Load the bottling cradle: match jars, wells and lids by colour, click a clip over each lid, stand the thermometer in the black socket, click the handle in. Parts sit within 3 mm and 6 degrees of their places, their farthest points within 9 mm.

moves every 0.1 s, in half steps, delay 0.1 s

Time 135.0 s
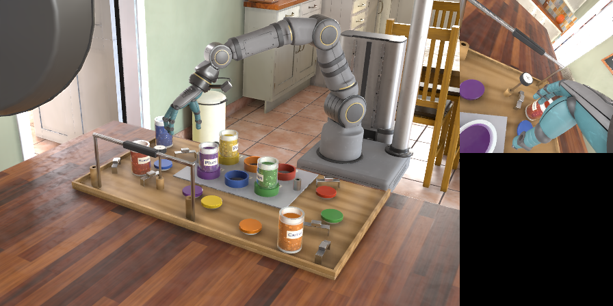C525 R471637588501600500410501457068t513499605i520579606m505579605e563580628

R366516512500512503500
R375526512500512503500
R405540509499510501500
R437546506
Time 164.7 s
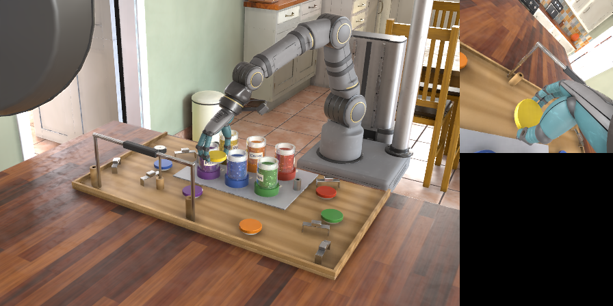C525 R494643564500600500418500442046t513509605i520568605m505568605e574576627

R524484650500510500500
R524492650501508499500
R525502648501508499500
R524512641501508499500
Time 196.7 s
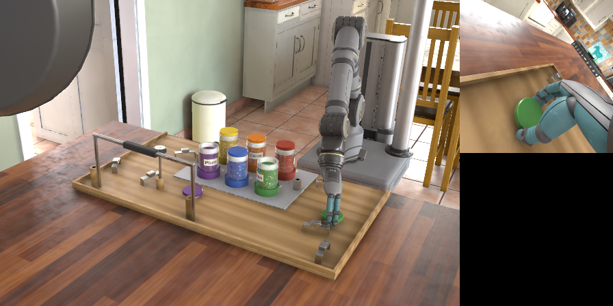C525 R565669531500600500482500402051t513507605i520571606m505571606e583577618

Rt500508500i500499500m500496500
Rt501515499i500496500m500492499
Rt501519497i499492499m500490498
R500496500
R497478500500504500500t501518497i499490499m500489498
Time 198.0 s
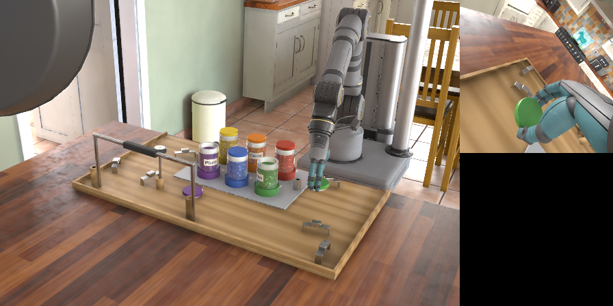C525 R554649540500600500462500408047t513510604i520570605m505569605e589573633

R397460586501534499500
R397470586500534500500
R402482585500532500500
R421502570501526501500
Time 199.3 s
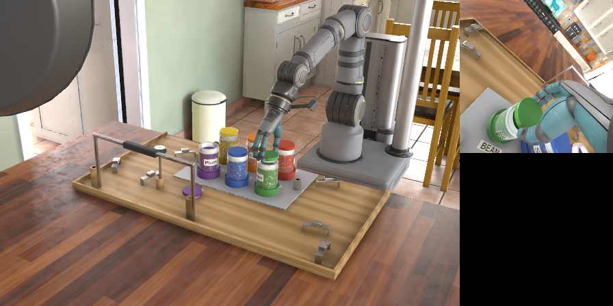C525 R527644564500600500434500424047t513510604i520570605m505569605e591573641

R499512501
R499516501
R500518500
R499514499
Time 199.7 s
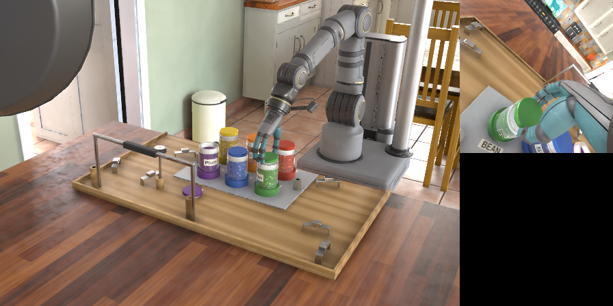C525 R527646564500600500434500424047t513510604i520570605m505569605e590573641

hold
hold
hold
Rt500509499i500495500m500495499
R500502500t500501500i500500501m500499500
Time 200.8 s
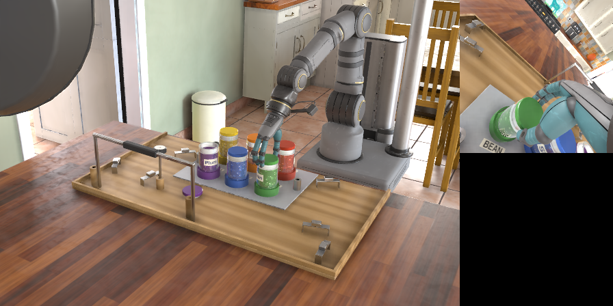C525 R527647564500600500434500424053t513507604i520573606m505572605e590573641

R445452494500504500500i500503500m500504500
R408458489500508500500
R376478487500510500500
R359492486500512500500
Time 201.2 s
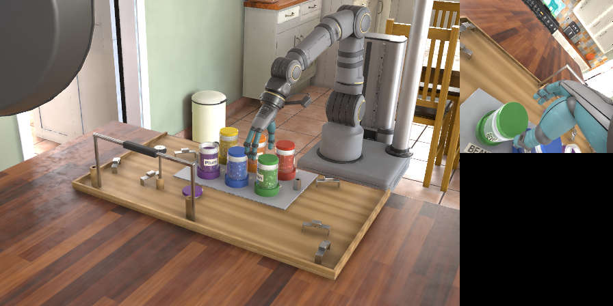C525 R520641563500600500433500426066t512500604i520579606m506578605e588573638

R352504487500512500500
R352512487500512500500
R360530487499512501500
R372552488499510501500
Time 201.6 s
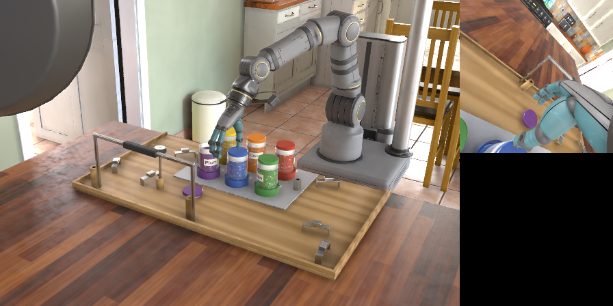C525 R498640561501600501429501430066t512500604i520579606m506579605e577576624

R398584490499510501500
R425606493499510501500
R456606497499510501500
R479590498
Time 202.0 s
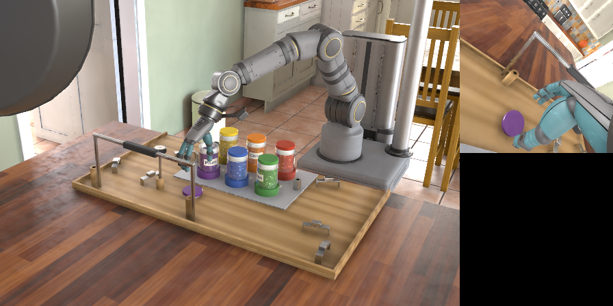C525 R480651559501600501425501434066t512500604i520579606m506579605e564584615

R493558501
hold
R500510500500502500500
hold
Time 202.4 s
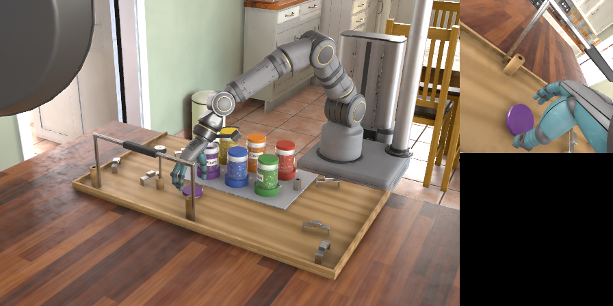C525 R477662559501600500423500436066t512500604i520579606m506579605e560587612

hold
R500500500
R500508500
R500520500
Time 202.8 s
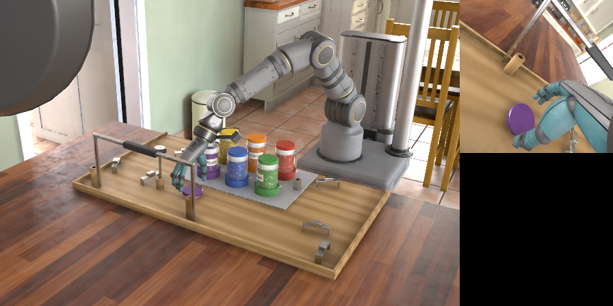C525 R477663559501600500422500437066t512500604i520579606m506579605e560587612

R500530500t500503500i500497500m500497500
R500534500t500505501i500499500m500498500
R500528500t500502500
Rt500502500m500499500
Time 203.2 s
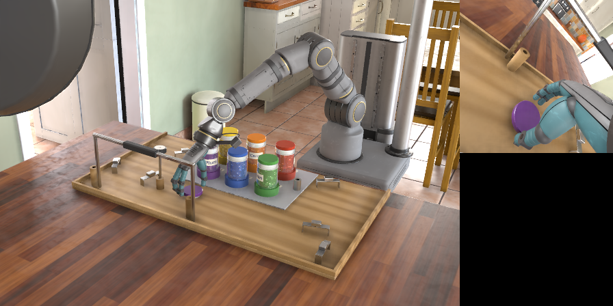C525 R478667559501600500422500437062t513502605i520577606m506577605e559588612

Rt500508500i500496500m500496500
Rt500499500i500501500m500499500
Rt500504500i500498500m500497500
Rt500510499i500495500m500494499
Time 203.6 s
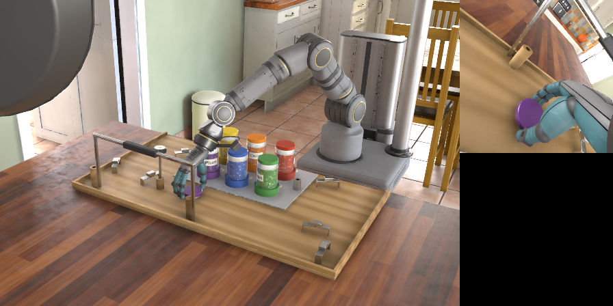C525 R478669559501600500422500437057t513506605i520577606m505574605e558589611

Rt501517498i499491500m500491499
Rt500498500i500499500m500499500
Rt500502500m500498500
Rt500510499i500497500m500494499
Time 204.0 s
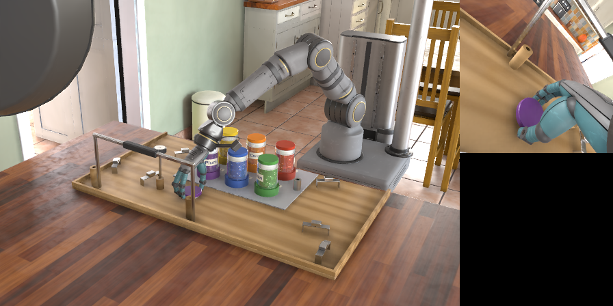C525 R478669559501600500422500437050t513510605i520573606m505572605e558589611

Rt501518498i499493500m500492499
Rt501518497i499492500m500491499
R500488500t501518497i499491500m500489499
R499470501m500489498
R501442504i500491499
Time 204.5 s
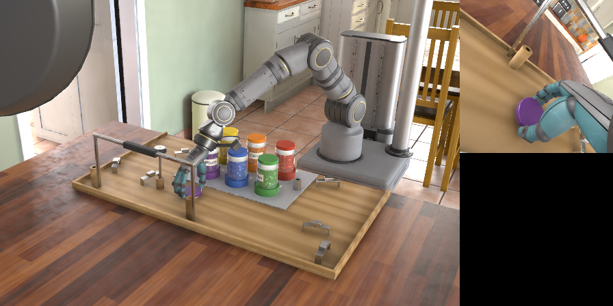C525 R478668559501600500422501437047t513512605i520572606m505571605e558589611

R504414513
R509394527
R515388543
R523396563
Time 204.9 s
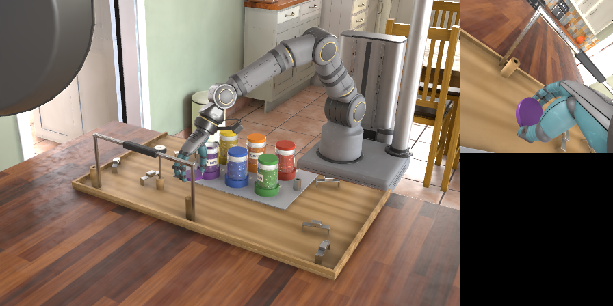C525 R478655561500600500423500437047t513512605i521572605m505571605e562585614

R531414583
R536438600
R538460609
R534486599
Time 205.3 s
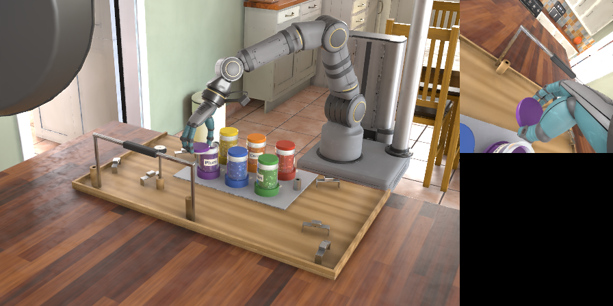C525 R483642575500600500422500437047t513512605i521572605m505571605e570578623

R525512572
R515524543
R508522520
hold
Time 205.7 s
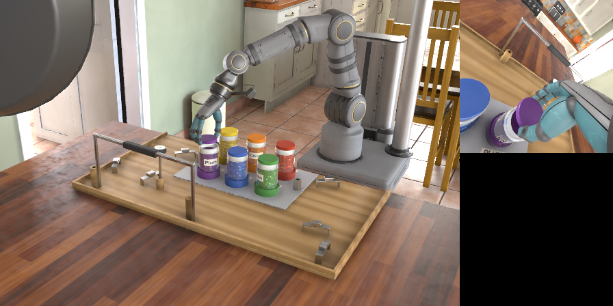C525 R487643586500600500423500437047t513512605i521572605m505571605e576575630

hold
hold
hold
R500502500504500502500
R501504501506500503500
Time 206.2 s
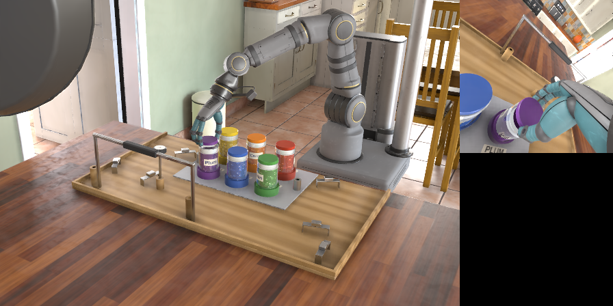C525 R488644587500600500422500437047t513512605i521572605m505571605e577575631

R501508501
R501512501
R500516500
R500518500
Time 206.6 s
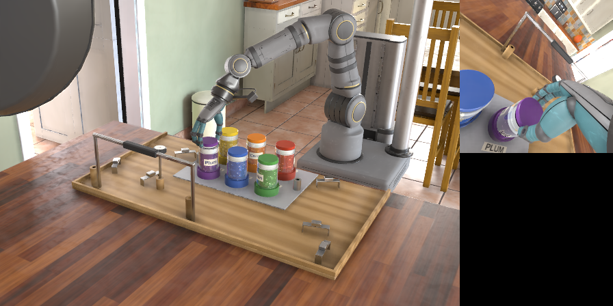C525 R488646587499600502422501437047t513512605i521572605m505571605e577575631

R499514499
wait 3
Rt500509499i499496500m500495499
R500502500t500501500i500501500m500500501
Rt500499500m500501500
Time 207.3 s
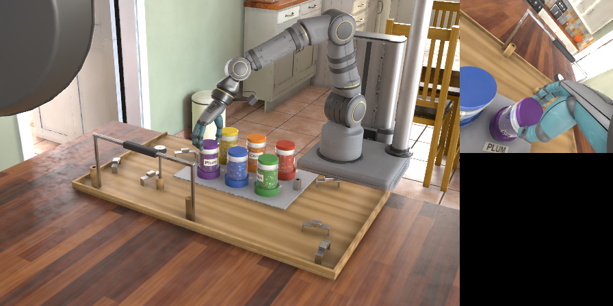C525 R488647587499600502422501437047t513512605i521572605m505571605e576575630

Rt500499500i500502500m500502500
Rt500498500i500502500m500502500
R497498500t500498500i500503500m500503500
R497482503500502500500t500489500i500507500m500507500
R491464511500506500500t500491500i500505500m500506500
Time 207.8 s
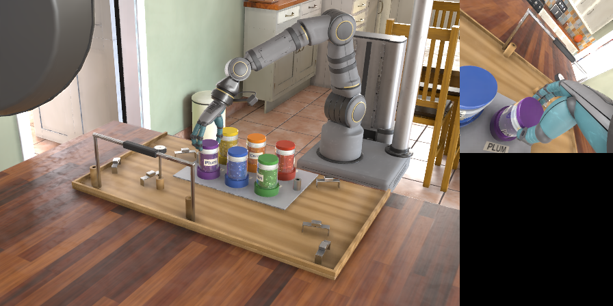C525 R488647587499600502422501437055t513508605i521576605m506575605e576575630

R476456536500514500500i499501500m500502500
R458460563499526499500t500502500i499497500m500497500
R441478587497534500500t500508500i500491500m500491500
R434498599497538500500t500511500i500488500m500488500
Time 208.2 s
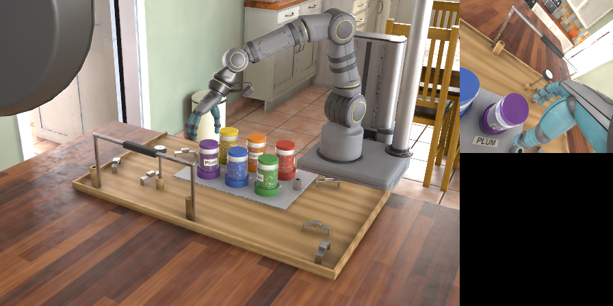C525 R484641593500600502417501444063t513502605i520577605m506577605e577575631

R432520603497540500500t500510500i500488500m500488500
R435542598499540499500t500508500i500495500m500495500
R446566583500540500500t500503500i500496500m500496500
R458584563500536500500t500502500
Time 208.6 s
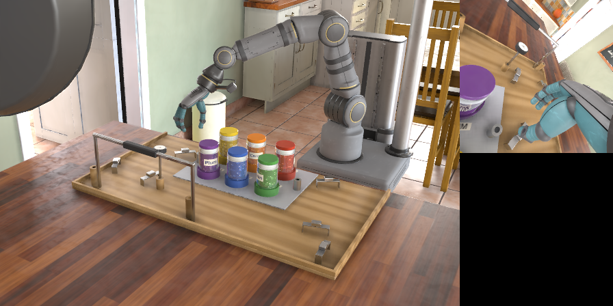C525 R473644609500600500407501463040t513513605i520566605m506565605e572576630

R474584540500530500500t500502499i500497499m500496499
R485572522499522501500t500501500i500499500m500499500
R494546508m500501500
hold
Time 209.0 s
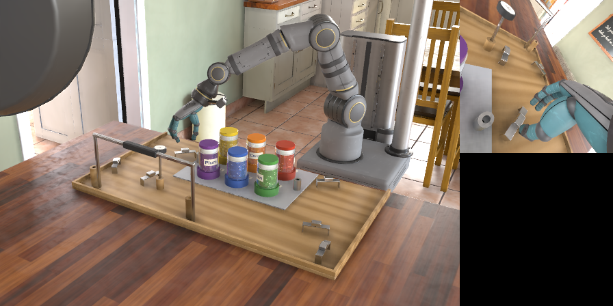C525 R469657616501600500402501478035t513515605i520563605m506563605e566579628

R500508500m500501500
hold
hold
hold
hold
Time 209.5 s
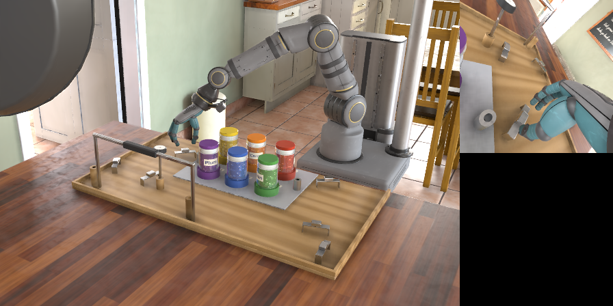C525 R469659616500600500402500480036t513515605i520563605m506564605e565579627

hold
R500498500
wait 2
R499514499
R497526500t500503500i500497500m500497500
R497536500t500505499i500498500m500498500
R497532500t500510498i500496499m500496499
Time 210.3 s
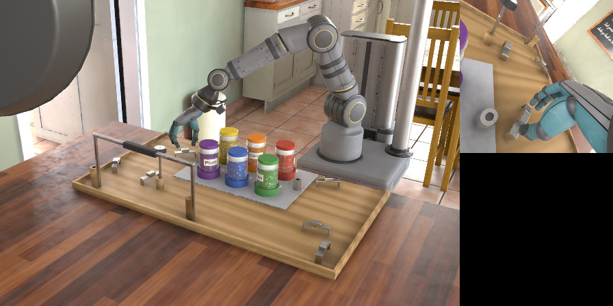C525 R469661616500600500402500480033t513516605i520562605m506562605e565580627

R499522499t500501500i500499500m500499500
hold
hold
Rt500501500i500498500m500498500
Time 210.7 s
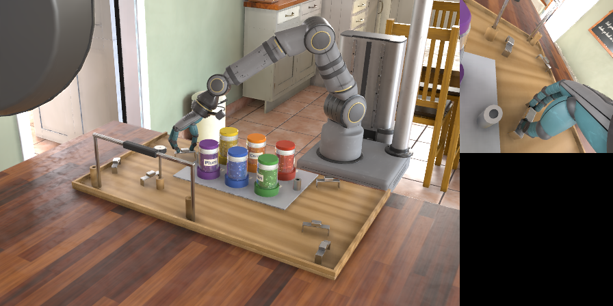C525 R469665616500600500402500480028t513520604i520560605m506561605e563581627

Rt500504500i500495500m500495500
hold
Rt500504500i500495500m500495500
Rt500504500m500495500
Rt500502499i500498499m500499499
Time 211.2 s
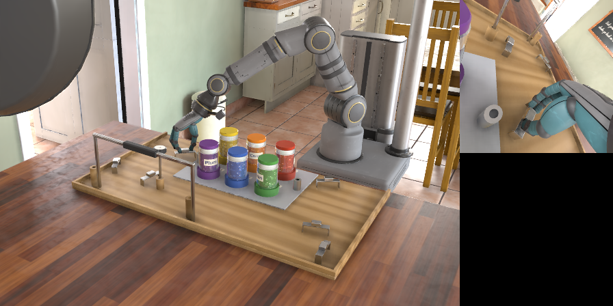C525 R469665616500600500402500480022t513522605i520556606m506556605e563581627

R500502500t500509498i499496499m500497499
Rt501515495i499494498m499495497
R500498500t501516495i499493498m499493497
R500478500t502516495i499492498m500492497
